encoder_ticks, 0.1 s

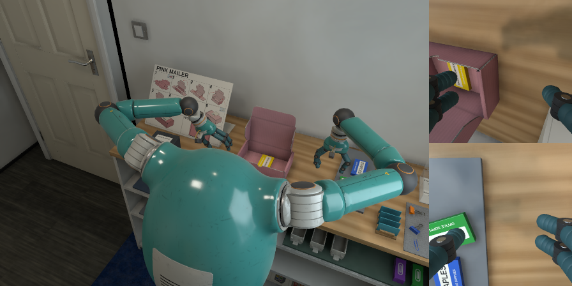R joints 71 63 -59 95 85 -91 -44, 483 -268 929, -1 0 -100, 1 100 0, 71, tips 0 -45 146, 12 44 146, -12 43 146. L joints 51 75 -44 129 81 -64 -27, 392 173 948, 24 -41 -88, 7 91 -41, 85, tips 0 51 146, 12 -51 146, -12 -51 147. Torso joints 486. Base. Camera -584 -287 1890, 68 33 -65, 43 -90 -1
2851,2760,1381,3126,3015,1010,1552,71,0,-45,146,12,44,146,-12,43,146,2624,2902,1546,3520,2968,1322,1736,85,0,51,146,12,-51,146,-12,-51,147,486,0,0,2048

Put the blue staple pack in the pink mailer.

2857,2752,1381,3003,3008,1015,1439,72,0,-45,146,12,44,146,-12,44,146,2624,2901,1546,3519,2968,1322,1736,86,0,52,146,12,-51,147,-12,-51,147,486,0,0,2048
